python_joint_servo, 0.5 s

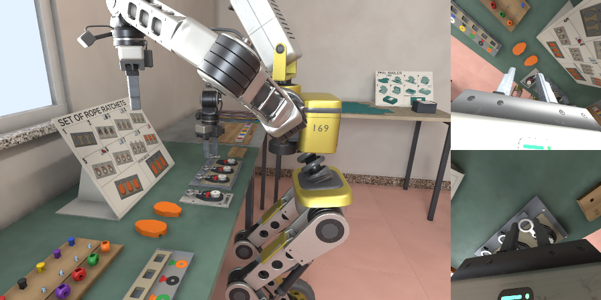R joints 110 36 -111 133 -84 73 -53, 295 -107 48, 0 0 -100, -57 -82 0, 31. L joints 143 57 -112 90 -61 113 60, 390 330 313, 0 0 -100, 44 -90 0, 44. Torso joints 287. Base. Camera 104 984 425, 12 -94 -31, -99 -12 0
right.servo_j([1.912, 0.635, -1.929, 2.316, -1.462, 1.278, -0.922])
right.gripper.move(0.031)
left.servo_j([2.501, 0.988, -1.959, 1.574, -1.070, 1.975, 1.042])
left.gripper.move(0.044)
torso.move(0.287)
base.move(0.000, 0.000, 0.000)

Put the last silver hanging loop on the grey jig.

right.servo_j([1.914, 0.634, -1.940, 2.317, -1.468, 1.268, -0.920])
right.gripper.move(0.000)
